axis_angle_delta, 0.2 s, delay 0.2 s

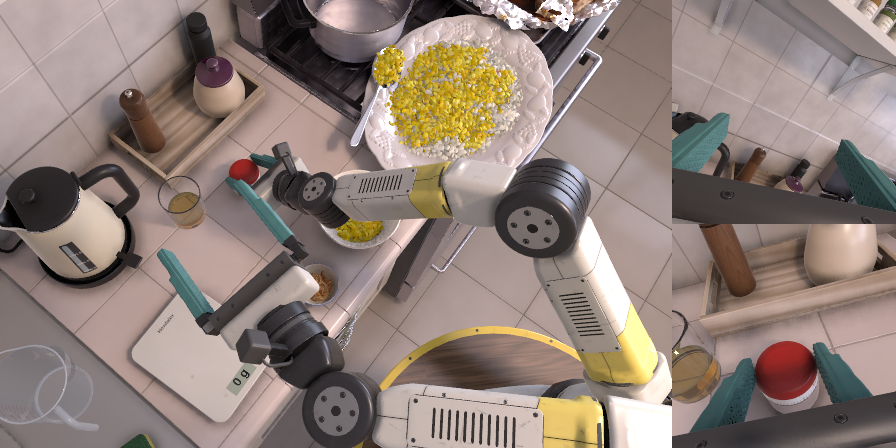R 637 424 980, 59 55 -59, 68 -73 0, 60. L 355 442 1366, 86 51 -7, 50 -81 31, 110. Camera 86 348 1977, 39 -9 -92, -12 -99 4

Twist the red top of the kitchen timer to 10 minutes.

right position: 0.0 -0.2 -1.5; rotation: -0.13 0.10 -0.99 8.2; gripper: 5.1
left position: 0.0 0.0 0.0; rotation: -0.06 -0.64 -0.76 0.1
